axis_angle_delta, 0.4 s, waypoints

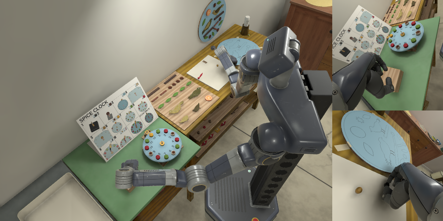R 114 -716 8, 0 0 -100, -75 -67 0, 2, tips 18 34 105, 18 58 107, 6 43 70, -10 40 63, -21 40 56. L 616 218 157, 0 0 -100, -14 99 0, 9, tips 17 -30 106, 18 -64 108, 7 -44 74, -10 -40 66, -21 -39 60. Base. Camera 353 738 1296, 11 -62 -77, -99 -9 -7

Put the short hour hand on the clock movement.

right position: 3.9 6.6 1.7; rotation: -0.02 -0.01 1.00 13.0; gripper: 0.0; thumb: 0.0 0.4 -0.2; index: 0.1 -0.5 -0.2; middle: 0.0 0.0 -0.4; ring: 0.0 0.0 -0.4; little: 0.0 0.0 -0.3
left position: 0.0 0.0 0.0; gripper: 0.9; thumb: 0.0 0.0 0.0; index: 0.0 0.0 0.0; middle: 0.0 0.0 0.0; ring: 0.0 0.0 0.0; little: 0.0 0.0 0.0
base: 0.0 0.0 0.0
